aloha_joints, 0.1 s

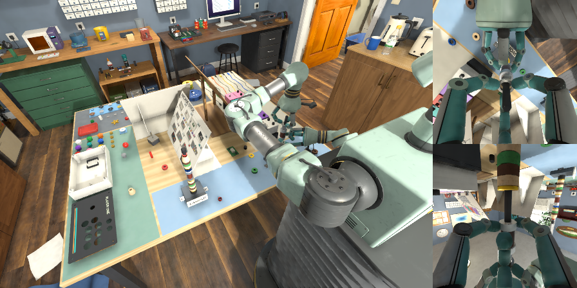R joints 16 42 -46 130 19 -34 -21, 462 -55 194, 69 70 -18, -55 68 49, 26, tips 0 -16 139, 20 16 151, 18 -11 95. L joints 85 5 -75 92 133 -132 119, 462 -51 264, 0 0 -100, -97 25 0, 23, tips 0 21 132, 15 -9 133, -17 -10 132. Torso joints 416. Base. Camera -75 504 857, 66 -27 -70, -42 -91 -5
[1.484, 0.085, -1.312, 1.601, 2.326, -2.298, 2.080, 0.16, 0.000, 0.021, 0.132, 0.015, -0.009, 0.133, -0.017, -0.010, 0.132, 0.277, 0.731, -0.800, 2.268, 0.326, -0.588, -0.365, 0.18, 0.000, -0.016, 0.139, 0.020, 0.016, 0.151, 0.018, -0.011, 0.095, 0.416, 0.000, 0.000, 0.000]

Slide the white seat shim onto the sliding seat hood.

[1.473, 0.090, -1.313, 1.607, 2.313, -2.294, 2.075, 0.06, 0.000, 0.016, 0.130, 0.009, -0.005, 0.129, -0.011, -0.006, 0.128, 0.276, 0.724, -0.803, 2.273, 0.327, -0.591, -0.363, 0.08, 0.000, -0.002, 0.130, 0.008, 0.003, 0.146, 0.017, -0.011, 0.095, 0.416, 0.000, 0.000, 0.000]
